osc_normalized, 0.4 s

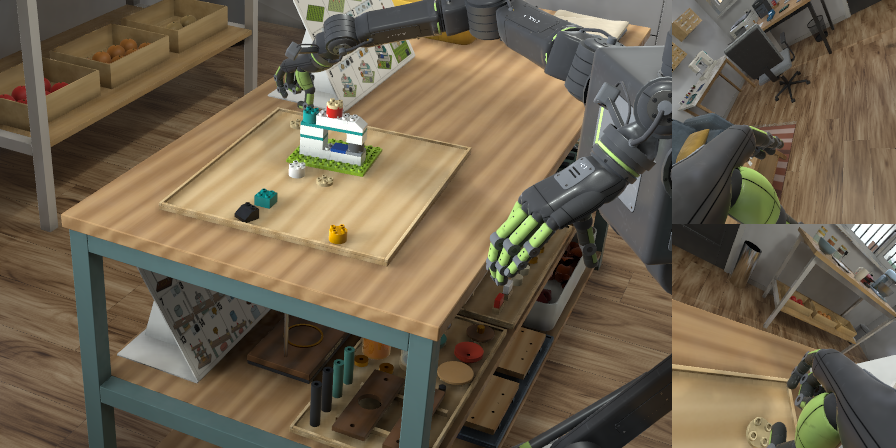R 481 -708 51, 7 -6 -100, 47 -88 8, 26, tips 16 19 106, 16 75 108, 6 44 74, -10 40 66, -22 39 59. L 357 354 293, 0 0 -100, -100 0 0, 96, tips 15 12 123, 21 -106 124, 4 -106 125, -13 -107 122, -28 -104 102. Base. Camera 817 1325 912, -19 -85 -49, -98 19 4

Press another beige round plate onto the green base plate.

[-0.049, 0.106, -0.078, 0.160, -0.040, 0.058, 0.45, 0.000, 0.000, 0.000, 0.000, 0.000, 0.000, 0.000, 0.000, 0.000, 0.000, 0.000, 0.000, 0.000, 0.000, 0.000, -0.003, 0.001, 0.001, 0.000, 0.000, 0.000, -1.00, 0.000, 0.000, 0.000, 0.000, 0.000, 0.000, 0.000, 0.000, 0.000, 0.000, 0.000, 0.000, 0.000, 0.000, 0.000, 0.000, 0.000, 0.000]
